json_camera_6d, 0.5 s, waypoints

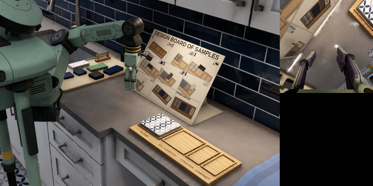R -32 -42 1533, -2 89 46, -20 45 -87, 63. Base. Camera 1681, 3 -89 -46
{"arm": {"position": [-0.032, -0.042, 1.533], "rotation": [0.979, 0.109, -0.169, -0.201, 0.449, -0.871], "gripper": 0.063}, "base": [0.000, 0.000, 0.000]}

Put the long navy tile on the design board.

{"arm": {"position": [-0.095, -0.116, 1.672], "rotation": [0.941, -0.133, 0.310, 0.336, 0.444, -0.831], "gripper": 0.064}, "base": [0.000, 0.000, 0.000]}
